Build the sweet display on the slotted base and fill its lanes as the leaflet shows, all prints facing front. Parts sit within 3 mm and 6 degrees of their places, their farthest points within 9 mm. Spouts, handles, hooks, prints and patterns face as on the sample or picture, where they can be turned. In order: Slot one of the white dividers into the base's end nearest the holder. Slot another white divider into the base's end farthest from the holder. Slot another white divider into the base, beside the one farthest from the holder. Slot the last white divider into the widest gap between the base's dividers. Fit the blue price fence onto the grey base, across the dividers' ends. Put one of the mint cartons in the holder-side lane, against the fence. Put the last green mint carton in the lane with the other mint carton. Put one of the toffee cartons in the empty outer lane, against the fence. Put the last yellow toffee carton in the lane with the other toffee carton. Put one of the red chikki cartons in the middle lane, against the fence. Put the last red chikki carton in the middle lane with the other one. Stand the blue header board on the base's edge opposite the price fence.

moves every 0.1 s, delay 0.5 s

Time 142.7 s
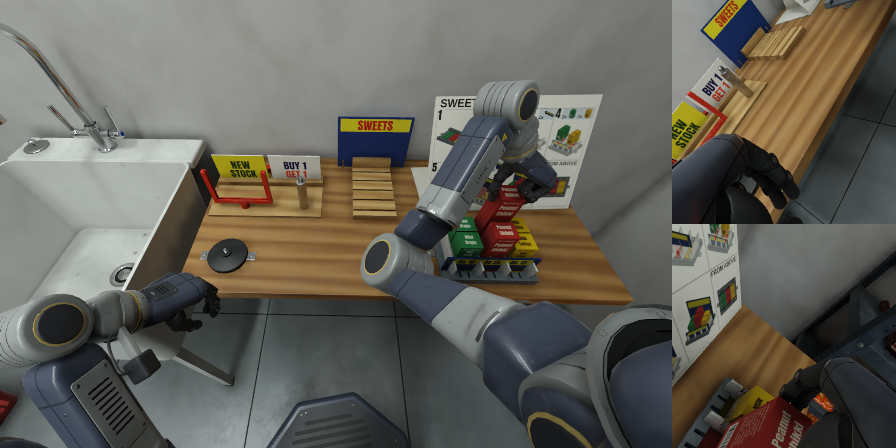C552 R591609352498600498600502496045t515515624i524575625m506575625r490543556l478541551e523603306 L437630297500600500448500415014t515468624i524439626m507440625r490460566l478460559e444635232

hold
hold
Rt501509499i500495500m500496499
Rt500503500i500498500m500499500
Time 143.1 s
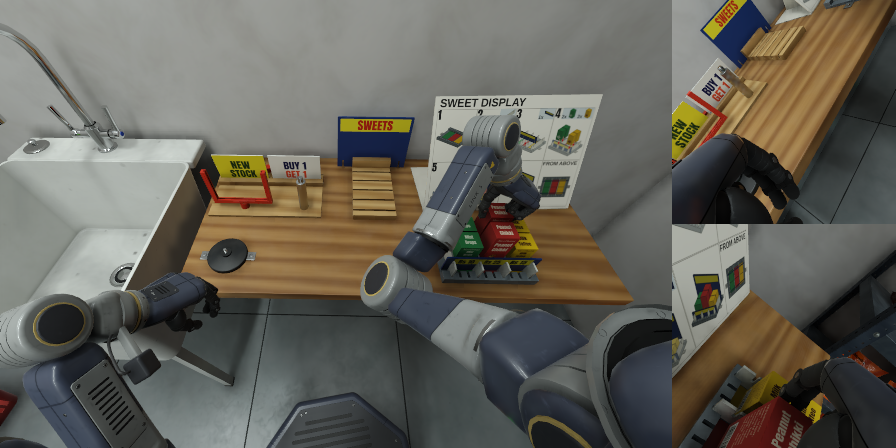C552 R591624351498600498600502496045t515515624i524575625m506575625r490543556l478541551e523610300 L437630297500600500448500415014t515468624i524439626m507440625r490460566l478460559e444635232

R500499499t500499500i500501500m500501500
R500497499t500498500i500502500m500502500
R500488499t500497500i500504500m500503500
R500478499t500496500i500504500m500504500
R500474499t500492500i500510500m500510500r500498504l500500503
R501476499t500495500l500499503
R501486499r500498507l501498506
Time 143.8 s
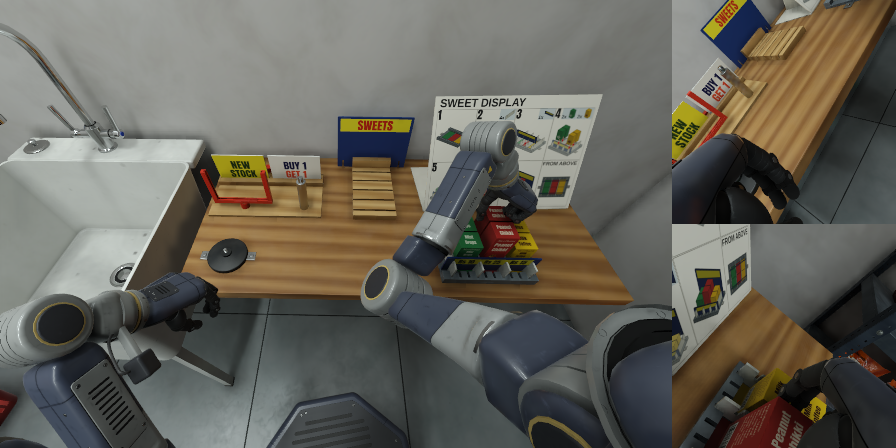C552 R591625351498600498600502496047t515513625i524575626m506575625r490543556l478541551e523612299 L437630297500600500448500415014t515468624i524439626m507440625r490460566l478460559e444635232

Rr500500504l500499503
R500499499r500500502l500500503
Rt500501500r500500502l500500502
hold
